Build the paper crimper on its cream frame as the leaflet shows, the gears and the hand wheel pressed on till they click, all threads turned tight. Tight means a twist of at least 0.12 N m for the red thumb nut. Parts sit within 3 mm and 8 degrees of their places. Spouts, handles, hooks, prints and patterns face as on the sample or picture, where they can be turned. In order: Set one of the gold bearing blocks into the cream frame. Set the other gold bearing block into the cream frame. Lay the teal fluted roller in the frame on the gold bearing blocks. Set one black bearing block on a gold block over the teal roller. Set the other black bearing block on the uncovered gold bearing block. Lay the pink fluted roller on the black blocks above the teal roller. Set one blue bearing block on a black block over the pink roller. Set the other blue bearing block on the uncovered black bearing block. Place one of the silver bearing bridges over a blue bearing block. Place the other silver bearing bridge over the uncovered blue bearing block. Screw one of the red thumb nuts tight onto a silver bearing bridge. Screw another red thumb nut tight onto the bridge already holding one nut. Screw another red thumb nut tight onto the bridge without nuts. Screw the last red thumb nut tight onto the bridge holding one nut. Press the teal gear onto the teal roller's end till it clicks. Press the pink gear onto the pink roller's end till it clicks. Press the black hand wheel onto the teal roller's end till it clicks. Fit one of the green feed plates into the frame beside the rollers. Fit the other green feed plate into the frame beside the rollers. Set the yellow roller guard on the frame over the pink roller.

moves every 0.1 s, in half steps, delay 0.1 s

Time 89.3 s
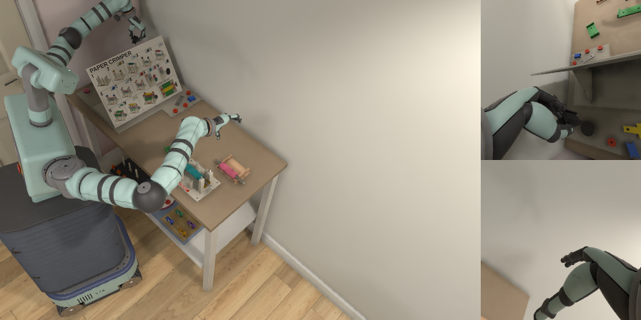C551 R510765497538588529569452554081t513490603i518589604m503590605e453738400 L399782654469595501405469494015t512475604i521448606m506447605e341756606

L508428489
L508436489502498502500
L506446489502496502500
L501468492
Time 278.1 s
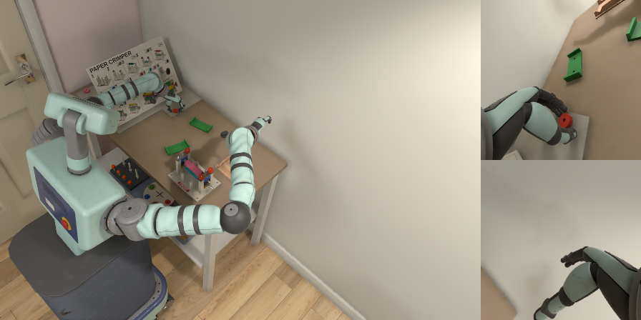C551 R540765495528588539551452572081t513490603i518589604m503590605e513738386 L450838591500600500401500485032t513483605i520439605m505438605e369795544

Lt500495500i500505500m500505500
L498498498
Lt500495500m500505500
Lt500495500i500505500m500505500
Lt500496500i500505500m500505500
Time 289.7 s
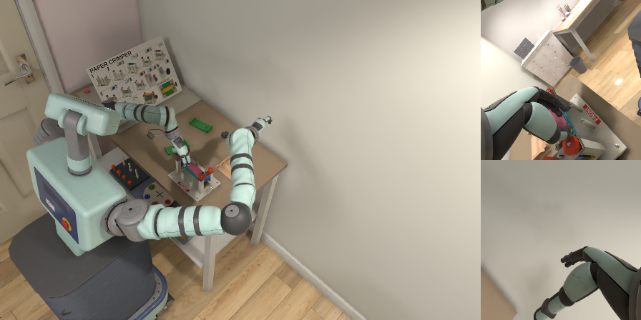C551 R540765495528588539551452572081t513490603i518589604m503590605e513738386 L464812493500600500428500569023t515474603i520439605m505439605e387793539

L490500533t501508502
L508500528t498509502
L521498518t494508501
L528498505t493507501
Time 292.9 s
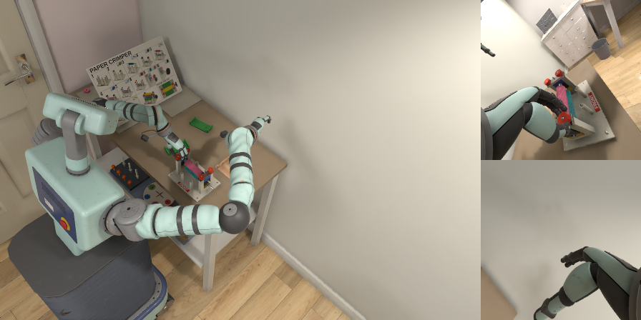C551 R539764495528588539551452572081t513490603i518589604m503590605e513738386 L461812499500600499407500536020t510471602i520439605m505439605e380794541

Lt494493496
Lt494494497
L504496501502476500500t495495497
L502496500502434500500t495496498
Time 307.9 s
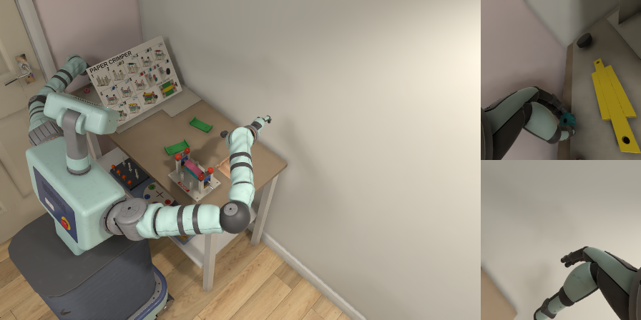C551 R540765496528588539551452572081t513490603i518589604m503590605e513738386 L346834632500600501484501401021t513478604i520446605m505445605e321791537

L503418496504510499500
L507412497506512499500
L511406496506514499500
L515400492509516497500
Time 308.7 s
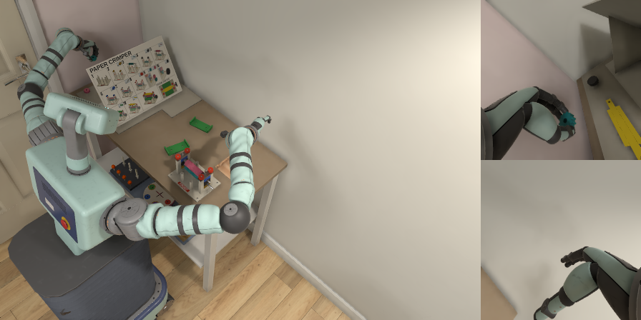C551 R540765495528588539551452572081t513490603i518589604m503590605e513738386 L353794629504599511464512408020t513478604i520446605m505445605e316777538

L548412468511522494500t501485496i499507498
L551418460509522493500t501484495
L556424455509522493500i499508498
L561432449509522493500m500508497
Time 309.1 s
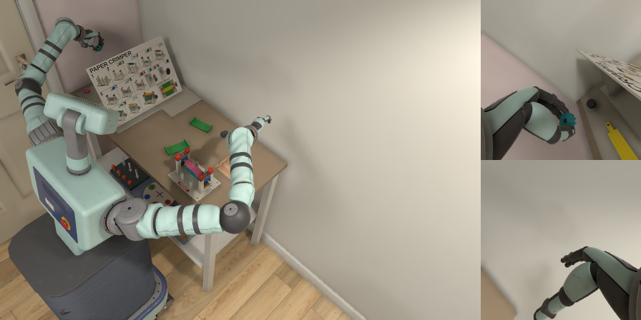C551 R540765495528588539551452572081t513490603i518589604m503590605e513738386 L364776622510598518449520416020t513478604i520446605m505445605e315771539

L564438446510522491500
L565444442510522491500
L567450438508524491500
L570456435508524491500e513500508
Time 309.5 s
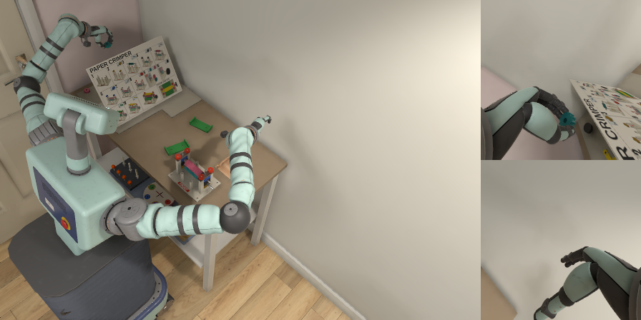C551 R540765495528588539551452572081t513490603i518589604m503590605e513738386 L379763611518596523437529428020t513477604i520446605m506445605e315768539

L570462433508522491500e515506509
L571468431506520489500
L571470429506520489500
L571474427506520489500
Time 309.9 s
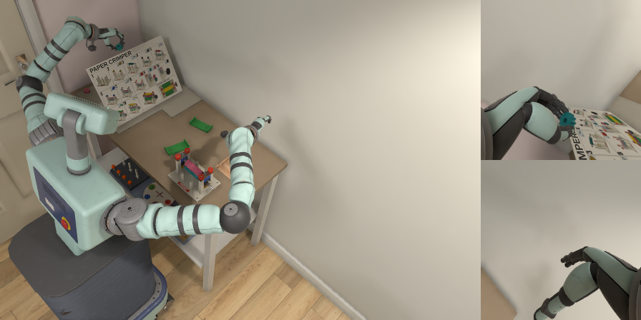C551 R540765495528588539551452572081t513490603i518589604m503590605e513738386 L395755596528593524429538441020t513477604i520446605m506445605e317768540

L572480425506520491500t502485496
L572484425506518491500e528506515
L572488425504516490500e530506515
L572494423501512492500e532502516
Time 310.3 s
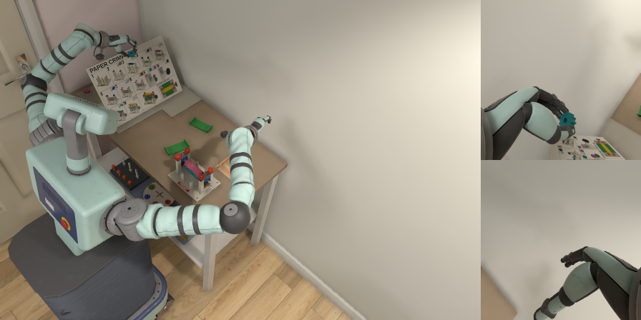C551 R540765495528588539551452572081t513490603i518589604m503590605e513738386 L413751578538589524423545454020t513478604i520446605m506445605e322767543

L570500421501508494500e536496516
L571508419501504496500e543498519
L568518420e551504521
L558530431
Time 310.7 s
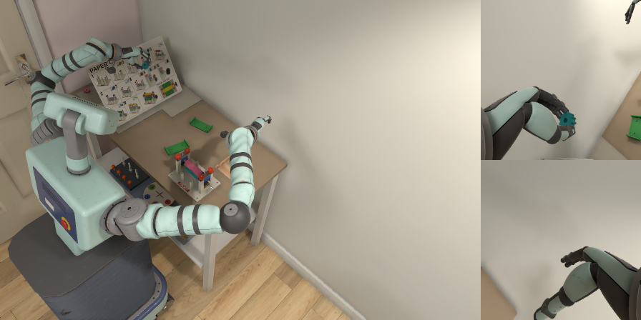C551 R540765495528588539551452572081t513490603i518589604m503590605e513738386 L429754561541588524423548457020t513478604i520446605m506445605e331766547

L546540443
L529546460500502498500
L512544480
L501526492
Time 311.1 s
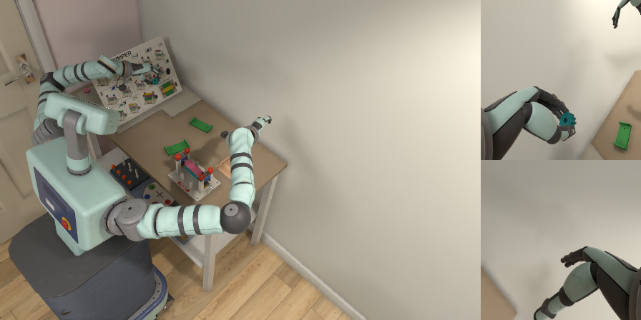C551 R540765495527588539551452572081t513490603i518589604m503590605e513738386 L436763553542588524423548458020t513478604i520446605m506445605e336771548

hold
L500498498
hold
B500499499
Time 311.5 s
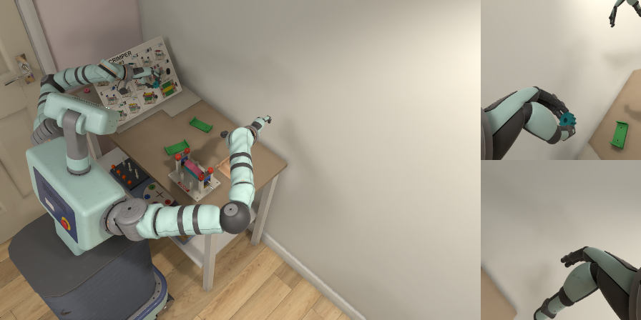C551 R540765495528588539551452572081t513490603i518589604m503590605e513738386 L436765553542588524423548458020t513478604i520446605m506445605e336772548

B502493493
B507481480
L505496493 B511468467
B513457456
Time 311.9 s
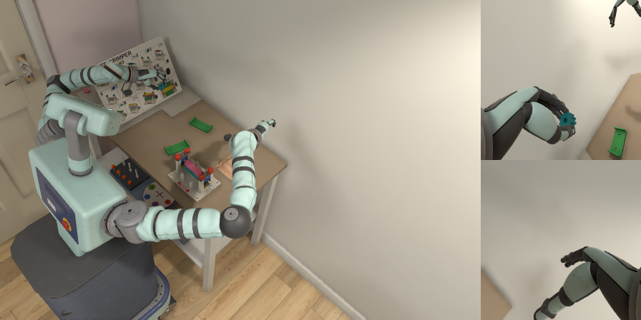C551 R546764487530588537553452570081t513490603i518589604m503590605e516738381 L445765549544587522422549461020t513478604i520446605m506445605e343772548

B515449448
B517445443
B517444442
B516447445
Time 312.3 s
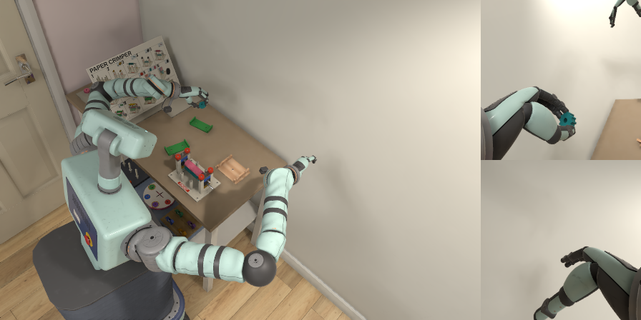C551 R582765441535588532566452558081t513490603i518589604m503590605e531738341 L495765520546588514415548476020t513478604i520446605m506445605e395772539

B514454452
B511464462
B508475474
B504489488
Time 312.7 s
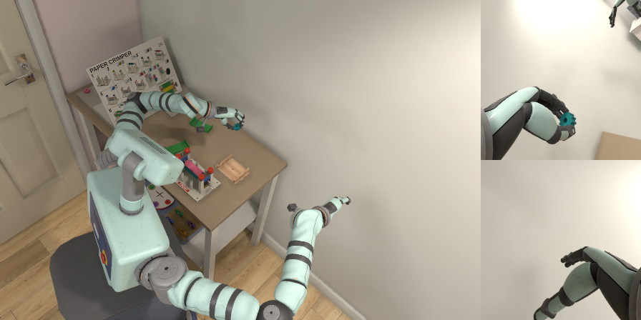C551 R598765410539588528572452550081t513490603i518589604m503590605e535738319 L520765499547588509413548486020t513478604i520446605m506445605e420772530

hold
hold
hold
L503496492500500500500
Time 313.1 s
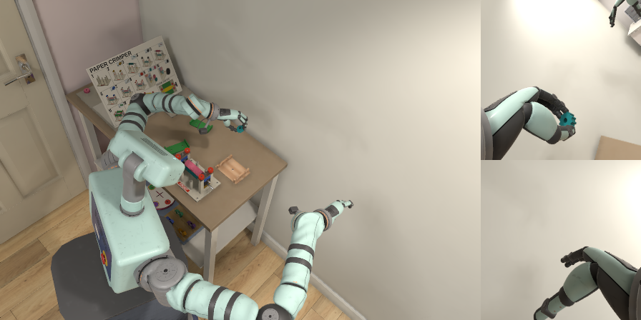C551 R598764409540588527572452550081t513490603i518589604m503590605e536738315 L521765499548588507413548487020t513478604i520446605m506445605e425772528

L506496491
hold
hold
hold
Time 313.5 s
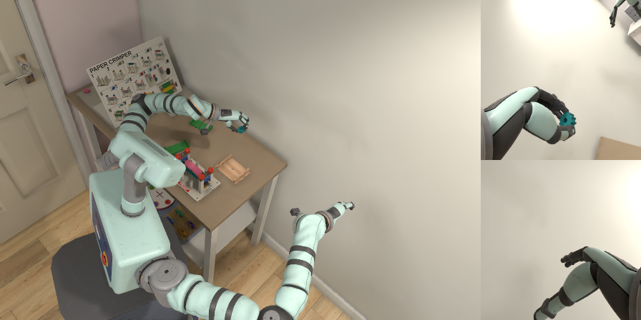C551 R599765408539588527572452550081t513490603i518589604m503590605e536738315 L522765497548588508413548487020t513478604i520446605m506445605e426772528

hold
L512488480509498510500
L527480460517496521500
L530494456520494526500
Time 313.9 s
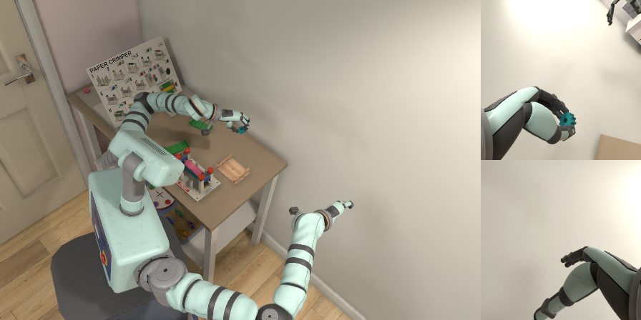C551 R598765408539588527572452550081t513490603i518589604m503590605e536738315 L524763494540590514410542488020t513478604i520446605m506445605e434766528

L523518459522494526500
L509534469524494528500
L499544480522496528500
L494548485522496528500
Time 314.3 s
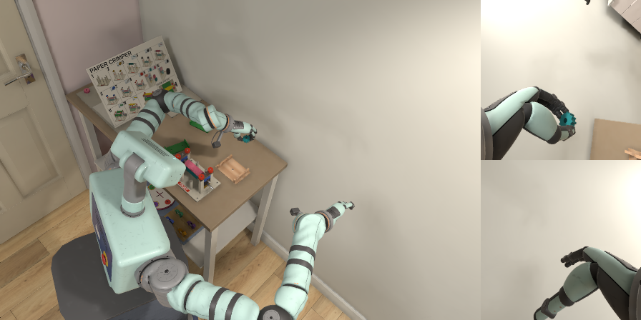C551 R599765408539588527572452550081t513490603i518589604m503590605e536738315 L527771488519593531403524490020t513478604i520446605m506445605e448761524

L494548489522494528500
L494546489521494530500
L492544487519494530500
L490544486519494530500
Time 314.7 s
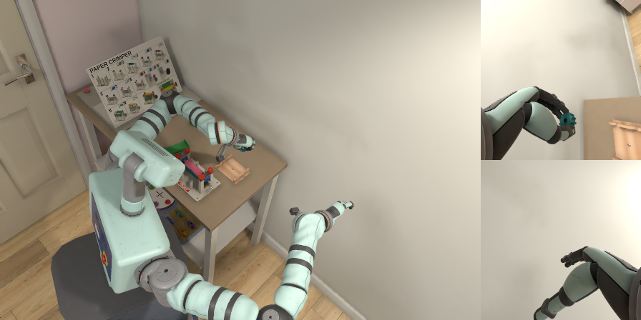C551 R599765408539588527572452550081t513490603i518589604m503590605e536738315 L525781486500589545401505488020t513478604i520446605m506445605e455758521

L488544486519494530500
L488544486519494530500
L488544486519494530500
L487544484517494531500t503485496i498509498
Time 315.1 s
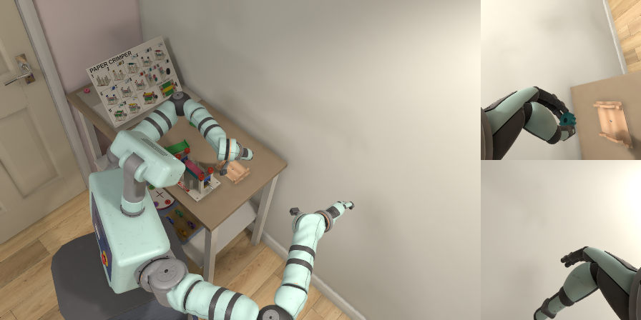C551 R599765408539588527572452550081t513490603i518589604m503590605e536738315 L523791484477579557403485483020t513478604i520446605m506445605e464754515

L487544484517494531500
L487544484517494531500e544482457
L485544481517494531500e544486453
L485544479517496531500t500484496e546484445
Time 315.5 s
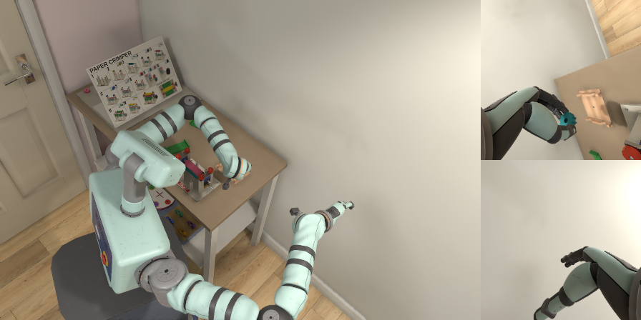C551 R599765408539588527572452550081t513490603i518589604m503590605e536738315 L519802480455559566411462473020t515478604i520446606m506446605e476749503

L485544479515496529500
L483544479515494531500
L482546477515494531500e544506432
L480548474515494531500
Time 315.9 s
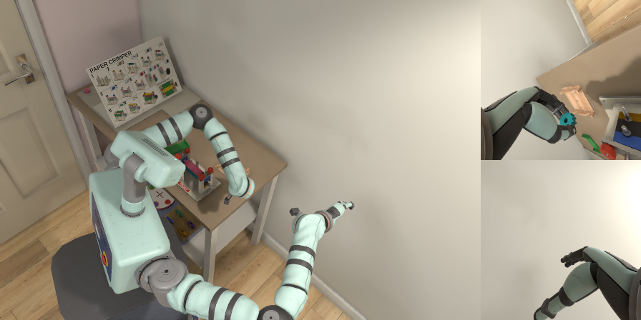C551 R599765408539588527572452550081t513490603i518589604m503590605e536738315 L516813475440537571424446464020t515478605i520446606m506446605e486747489

L481548470515494531500
L479550468513494531500e535532423
L475550465513494531500
L473546465511496530500
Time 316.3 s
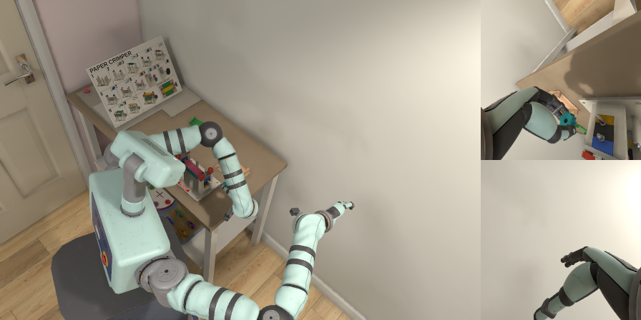C551 R599765408539588527572452550081t513490603i518589604m503590605e536738315 L512822469431516570439435455020t514478605i520446606m506446605e492751476

L470540471510496526500t499484495
L466524496506498515500
L466506521
L476498520
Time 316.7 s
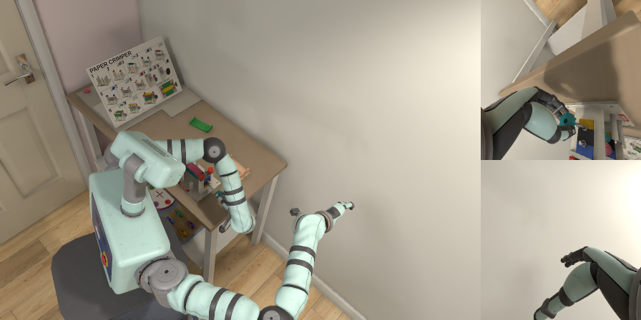C551 R599765408539588527572452550081t513490603i518589604m503590605e536738315 L505829466428499570451429449020t513478604i520446606m506446605e496759465

hold
L498496502
hold
hold
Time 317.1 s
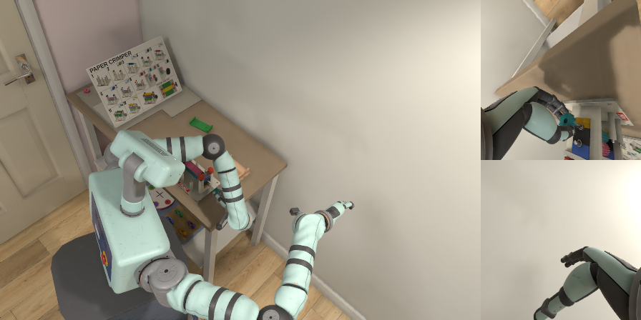C551 R599765408539588527572452550081t513490603i518589604m503590605e536738315 L503829468428500569451429449020t513478604i520446605m506446605e495758468

hold
L497498504
L497500506
hold
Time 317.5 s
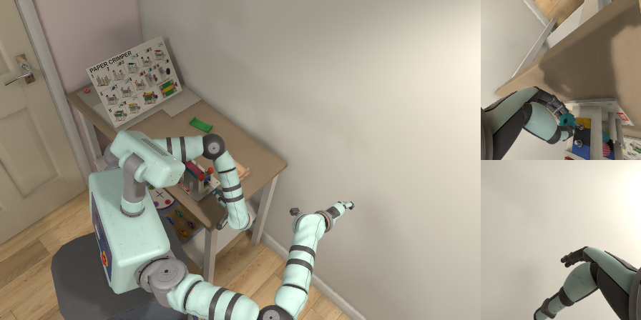C551 R599765408539588527572452550081t513490603i518589604m503590605e536738315 L504829468428500569451429449020t513478604i520446605m506446605e495758468

hold
hold
L496496501500498498500
L493496505499494496500
L490496509499494494500
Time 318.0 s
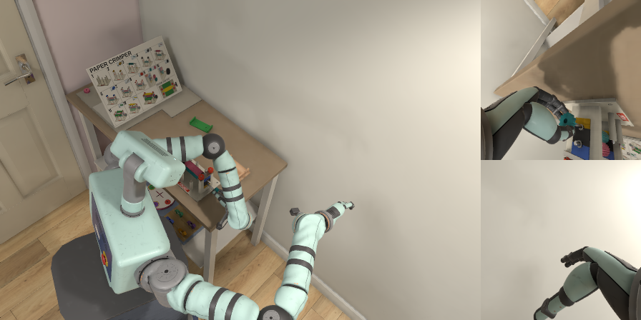C551 R599765408539588527572452550081t513490603i518589604m503590605e536738315 L503829469427501568451430448020t513478604i520446605m506446605e495758469

L490496509
L490498509e498506514
L491498507
L491498507
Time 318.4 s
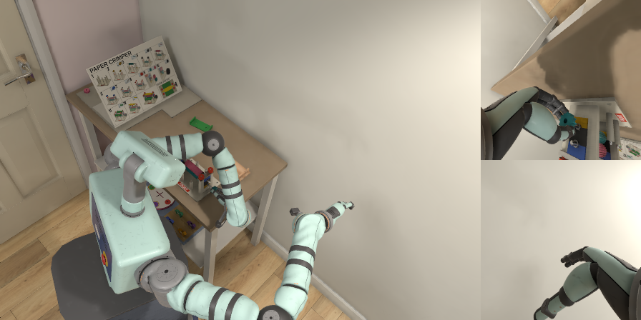C551 R599765408539588527572452550081t513490603i518589604m503590605e536738315 L501829470426503567450431448020t513478604i520446605m506446605e494757471

L490496509
L490496509
L491498507
L491498507
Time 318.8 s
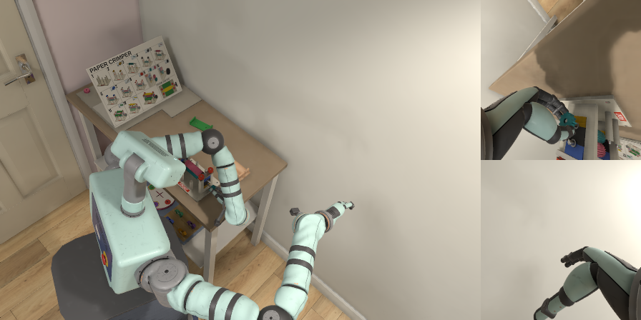C551 R599765408539588527572452550081t513490603i518589604m503590605e536738315 L500829472426503567450431448020t513478604i520446606m506446605e494757473

L490496509
L490496509
L491498507
L489498506
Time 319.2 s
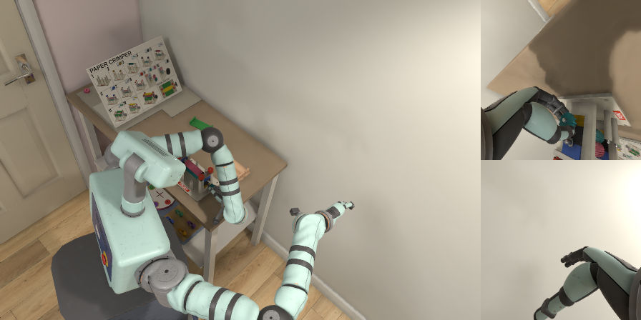C551 R599765408539588527572452550081t513490603i518589604m503590605e536738315 L499829473426503567450431448020t513478604i520446606m506446605e493756474

L488496508
L490496509t502484496i498509497m500507497
L490498509
L491498507
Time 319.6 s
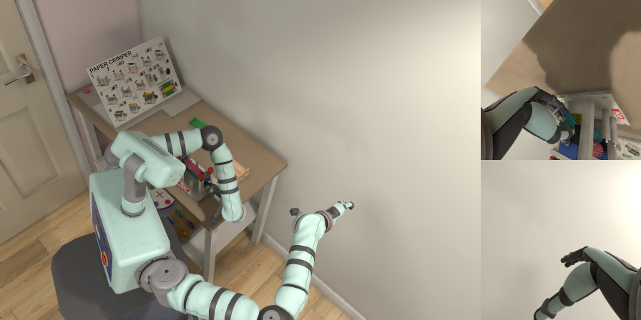C551 R599765408539588527572452550081t513490603i518589604m503590605e536738315 L497829475426503567450431448020t513478604i519446605m506446605e493756476

hold
hold
L495496503
L491496507t502479493i499511496m499509496
L490498509t502478492
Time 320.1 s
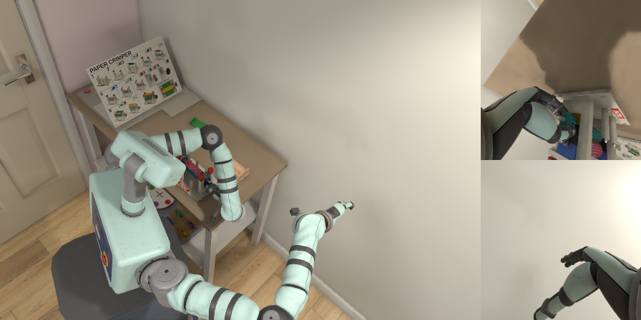C551 R599765408539588527572452550081t513490603i518589604m503590605e536738315 L496829475426503567450431448020t513478605i519446605m506446605e493756477

L488498508t502477492
L486496510m500510496
L486498514
L486498512
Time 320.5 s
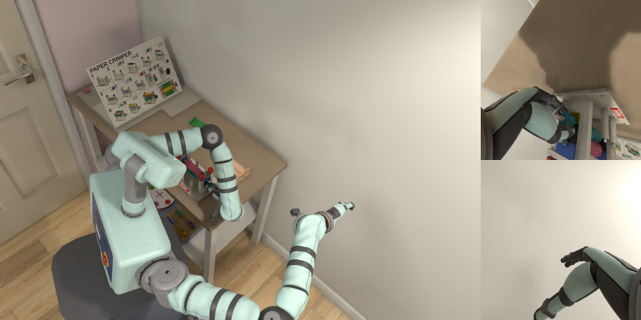C551 R599765407539588527572452550081t513490603i518589604m503590605e536738315 L496829476426503567450431448019t514477604i519446605m506446604e492755478

hold
L486498512
hold
Lt502476491i499512496m499511496
L484498513t502474490i499513496m499512495
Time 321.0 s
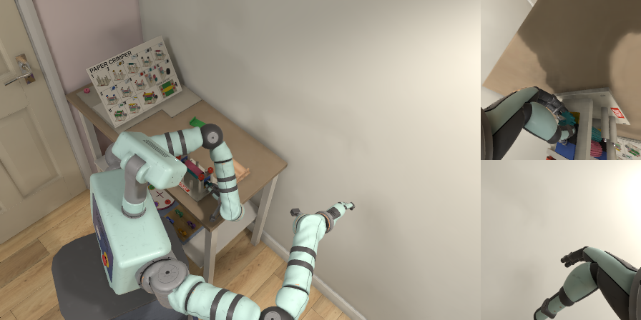C551 R599765408539588527572452550081t513490603i518589604m503590605e536738315 L496829476426503567450431448019t514478604i520446605m506446604e492755478

L481498517t502473490
L479498519
L476498520e493506519
hold
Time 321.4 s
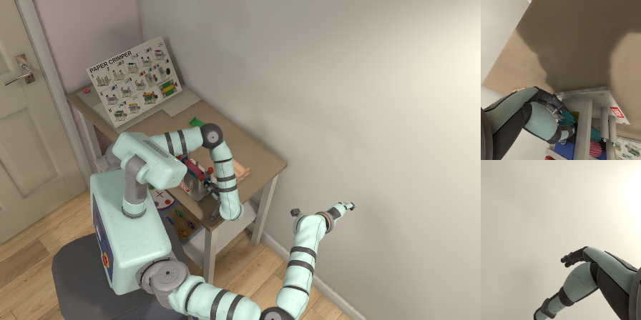C551 R599765407539588527572452550081t513490603i518589604m503590605e536738315 L495829476426503567450431448018t514477604i521446605m506446604e492755479

hold
hold
L493498505
L506498491
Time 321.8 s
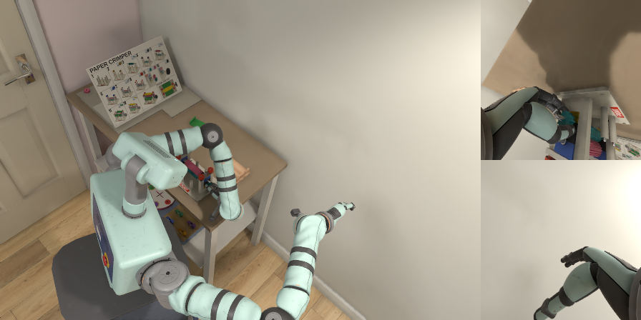C551 R599765407539588527572452550081t513490603i518589604m503590605e536738315 L495829476426503567450431448019t514477604i521446605m506446604e492755479

L508498489
L510498489
L508498491m499514494
hold
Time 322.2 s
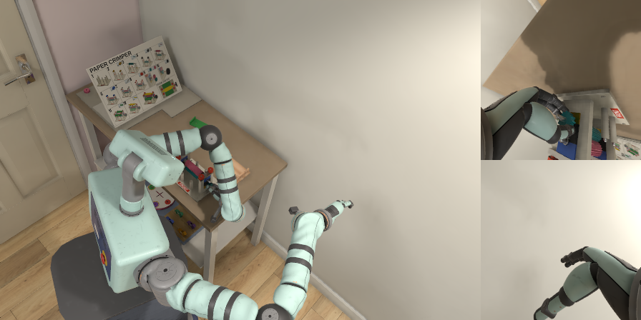C551 R598765408539588527572452550081t513490603i518589604m503590605e536738315 L497829475426502567451431447019t513477604i521446605m506445606e493756476

hold
hold
L498498500500500500500
hold
hold
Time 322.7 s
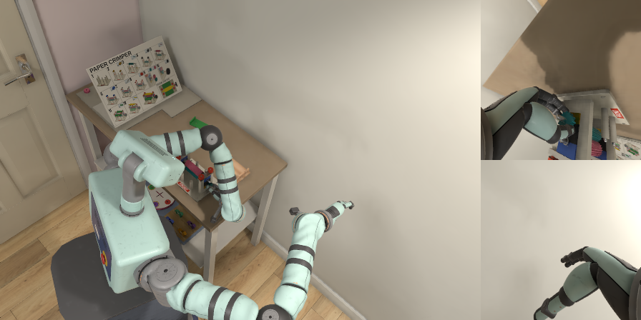C551 R598765408539588527572452550081t513490603i518589604m503590605e536738315 L496829475426502567451431447019t513477604i521446605m505445606e493756476

hold
L498498502
hold
hold
Lt504474490m499515493
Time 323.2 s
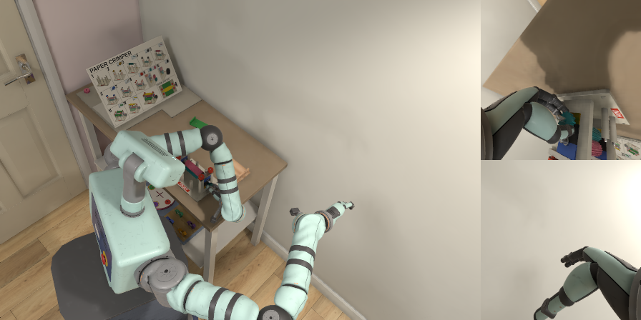C551 R599765408539588527572452550081t513490603i518589604m503590605e536738315 L497829475426502567451431447019t513477604i521446605m505445605e493756476

Lt504475491i497512496m499514493
Lt502488496i499506498m500507497
Lt499500500i501500500m501500500
Lt499501500i501499500m501498500
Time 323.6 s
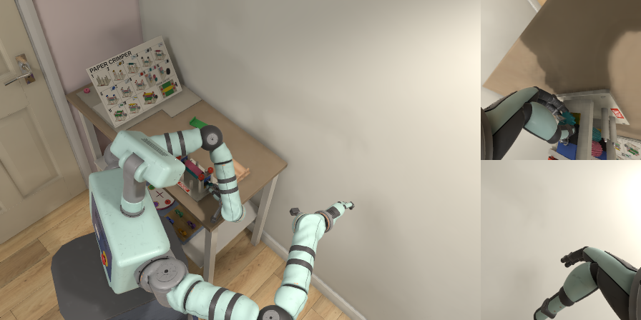C551 R599765408539588527572452550081t513490603i518589604m503590605e536738315 L497829475426502567451431447020t514478604i520446605m505446605e493756476

Lt499501500i500498500m500498500
L496496499t500501500i500498500m500497500
Lt500502500i500497500m500496500
Lt500504500i500495500m500494500
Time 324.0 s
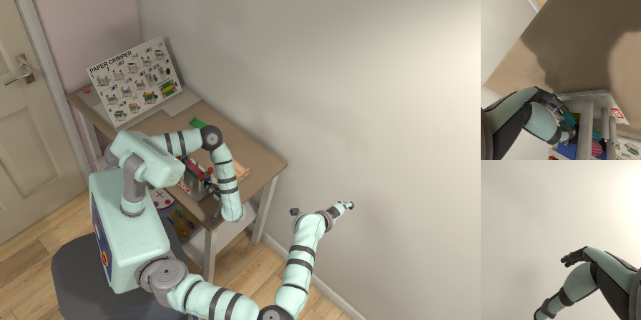C551 R599765408539588527572452550081t513490603i518589604m503590605e536738315 L496829475426502567451431448025t513480604i521443605m505443605e493756476

Lt500503500i499496500m500496500
Lm500498500
hold
hold
L519498481t500502500i500497500m500498500
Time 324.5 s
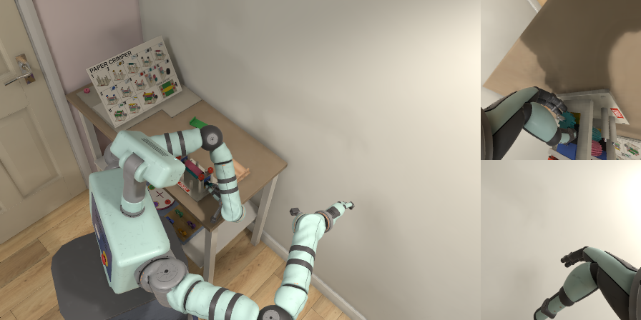C551 R599765408539588527572452550081t513490603i518589604m503590605e536738315 L496829475426502567451431447032t513483604i520439605m505438605e493756476

L541494464498500498500
L543476485495498491500t500502500
L539458521492496487500
L532450550489492482500e478472561
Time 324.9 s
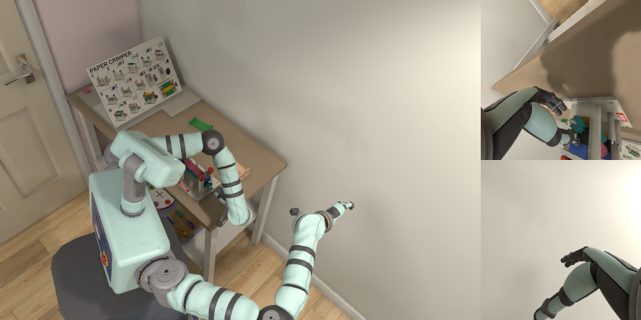C551 R599765408539588527572452550081t513490603i518589604m503590605e536738315 L504827470425505566449431448036t513484604i520436605m506436605e494755472

L525450567488490478500e466472579
L522456575488490476500e460478580
L520460576488490474500
L515462578490490474500
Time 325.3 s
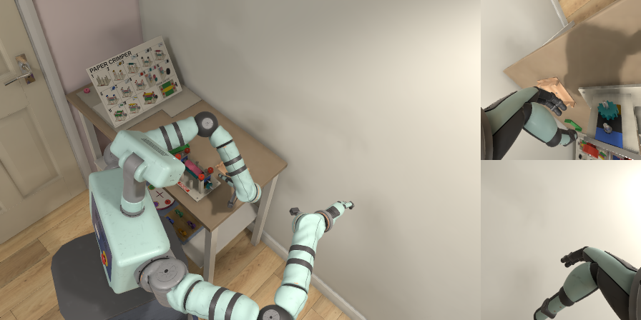C551 R599765408539588527572452550081t513490603i518589604m503590605e536738315 L511817486423526558441436451036t513485604i520436605m506436605e484747492

L511466577490490474500
L505464578490490474500
L499462579490490474500
L492462574492492476500e437500558
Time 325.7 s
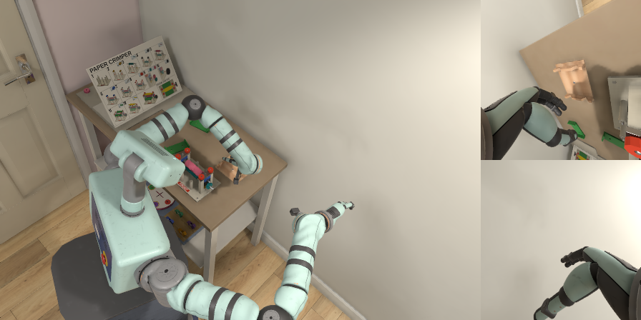C551 R599765408539588527572452550081t513490603i518589604m503590605e536738315 L514811501425544550434444450036t513485604i520436605m506436605e475745503

L485462564493494479500
L483470552495494483500
L483480538498496489500
L489490518499498494500
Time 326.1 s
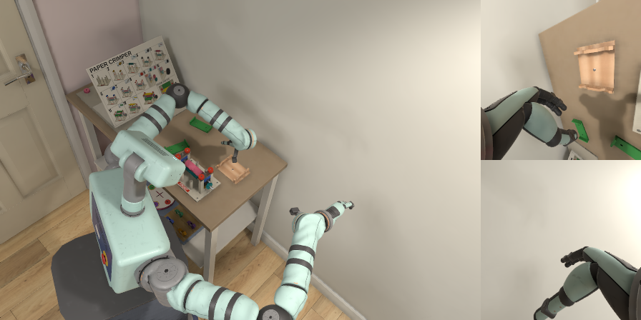C551 R598765408539588527572452550081t513490603i518589604m503590605e536738315 L511804516431559542428453449036t513485604i520436605m506436605e459743516

hold
hold
hold
hold
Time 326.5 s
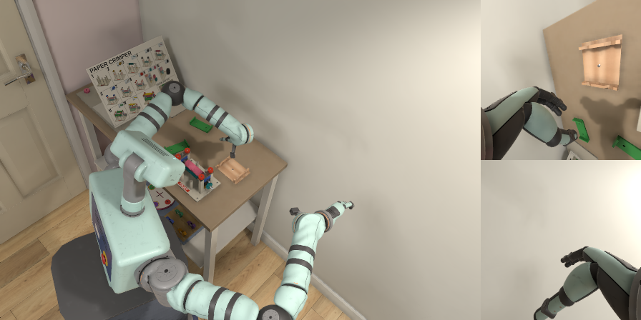C551 R599765408539588527572452550081t513490603i518589604m503590605e536738315 L511803517432561542427454449036t513485604i520436605m506436605e458743516

hold
L496496497
hold
L498498498
hold
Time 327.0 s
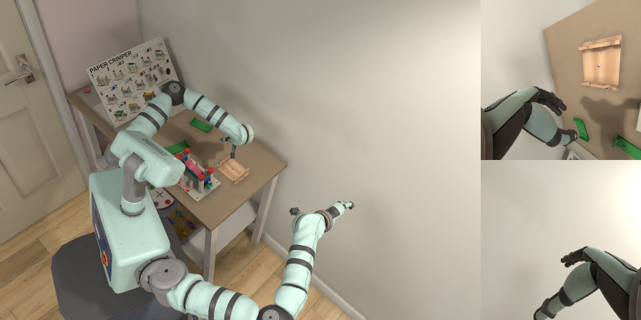C551 R599765408539588527572452550081t513490603i518589604m503590605e536738315 L511803517432560542427454449036t513485604i520436605m506436605e458743516

hold
B500501503
B499506513
B497513527
